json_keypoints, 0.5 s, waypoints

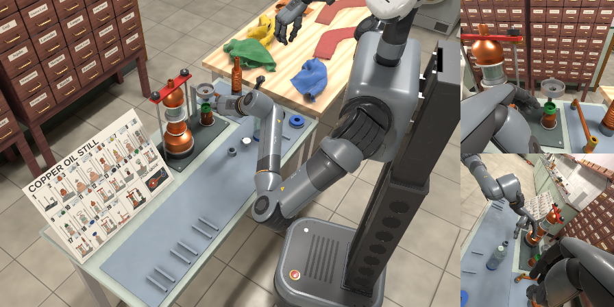R 365 -296 1119, 0 0 -100, 67 74 0, 9, tips 17 34 123, 25 60 124, 6 59 125, -13 40 67. L 497 -67 960, 8 -60 -80, -99 -13 -1, 81, tips 17 2 124, 28 -96 125, 6 -96 125, -13 -40 66. Base. Camera 141 992 1956, 22 -63 -74, -95 -32 0
{"right": {"points": [364.6, -296.6, 1239.2, 355.2, -307.0, 1119.1, 374.8, -285.3, 1119.3], "thumb": [17.2, 33.8, 123.3], "index": [24.6, 59.6, 124.4], "middle": [5.6, 59.5, 124.7], "ring": [-13.1, 40.0, 66.7]}, "left": {"points": [487.1, 4.5, 1055.9, 446.5, -73.2, 959.6, 547.0, -60.6, 960.3], "thumb": [17.0, 2.0, 123.6], "index": [28.0, -95.6, 125.0], "middle": [5.6, -95.9, 124.8], "ring": [-13.1, -40.0, 66.4]}, "base": [0.0, 0.0, 0.000]}

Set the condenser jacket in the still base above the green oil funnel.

{"right": {"points": [364.7, -296.7, 1239.4, 355.4, -307.1, 1119.3, 374.9, -285.5, 1119.4], "thumb": [17.2, 33.1, 123.3], "index": [24.6, 60.4, 124.9], "middle": [5.6, 59.4, 124.8], "ring": [-13.3, 39.9, 66.1]}, "left": {"points": [454.2, -24.8, 1096.4, 399.3, -64.9, 985.3, 499.9, -75.9, 985.7], "thumb": [17.1, 1.9, 123.6], "index": [27.7, -95.8, 125.0], "middle": [5.6, -96.1, 124.8], "ring": [-13.1, -39.9, 66.5]}}
